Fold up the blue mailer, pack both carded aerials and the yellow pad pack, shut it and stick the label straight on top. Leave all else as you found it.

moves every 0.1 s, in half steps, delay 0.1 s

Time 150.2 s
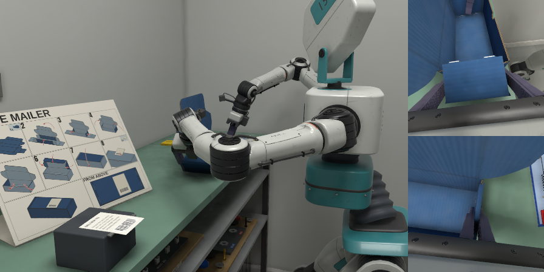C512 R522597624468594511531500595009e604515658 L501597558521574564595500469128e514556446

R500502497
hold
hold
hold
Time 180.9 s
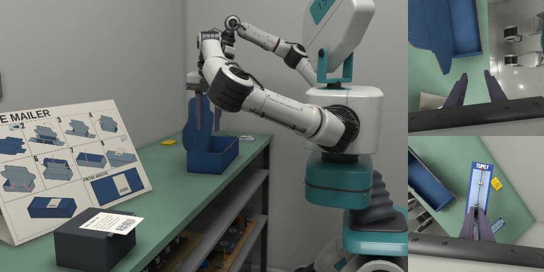C512 R512531647469595502458485590010e598502646 L505558538498598519595507471043e515519457

R528488381516434512500
R532506377515436511500
R530528378512446508500
R525548384507458507500
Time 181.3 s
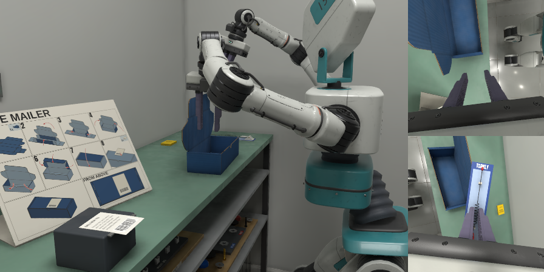C512 R517527621461592497423469556010e605499647 L505557538498598519595507471043e515519456

R515568395506466505500
R503582408504472504500e483510501
R483594430501482501500e472512496
R464602453500492500500e459520495
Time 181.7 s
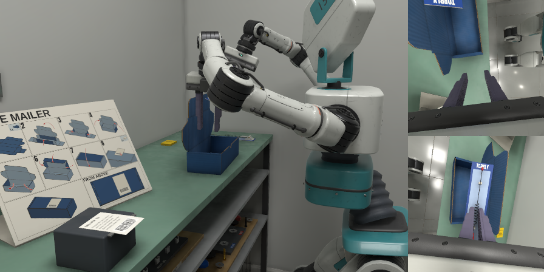C512 R520541598459591493413462531010e603501648 L505558538498598519595507471043e515519456

R449608475e452528496
R442608490e450532498
R456590498e462530500
R476572500e478526504
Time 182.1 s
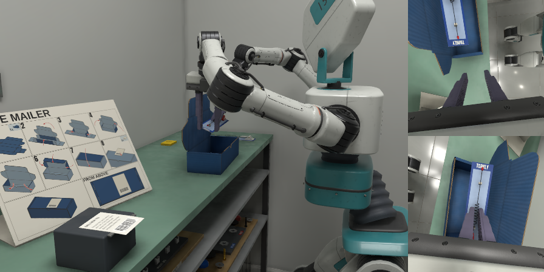C512 R509566591459591491411463527010e591508647 L505557538498598519595507471043e515519456

R492564500e489522506
R497564500e490520507
R499568501e490522507
R501572501e488526508
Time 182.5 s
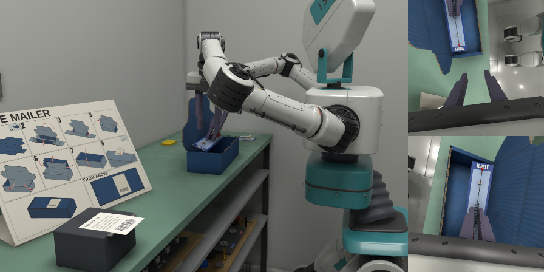C512 R507580591459591491411462527010e589512648 L505557538498598519595507471043e515519456

R500564500e487522505
R500552500
R500536500
R500522500500500500511
